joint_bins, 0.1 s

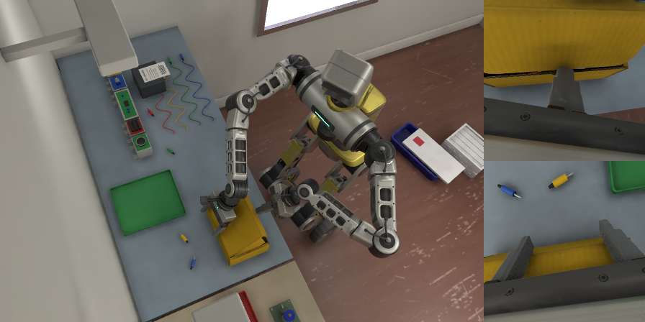R joints 103 -5 -121 59 -89 62 78, 607 19 80, 46 -8 -88, -20 -98 -1, 89. L joints 78 53 -84 132 -134 64 57, 445 98 109, 61 -34 -71, -49 -87 1, 0. Torso joints 337. Base. Camera 921 477 1575, -33 -35 -88, -80 60 6

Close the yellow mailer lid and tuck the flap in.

128 128 128 128 128 128 128 206 128 127 128 127 128 128 128 0 128 128 128 128
